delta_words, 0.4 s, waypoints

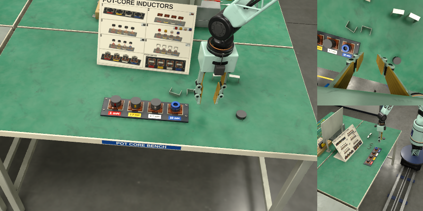R 234 971 965, -2 100 1, 100 2 7, 56. Base. Camera 1065, 3 73 68, 100 -5 0

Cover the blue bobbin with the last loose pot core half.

R right 146 down 32 near 8 ccw 6 tipright 1
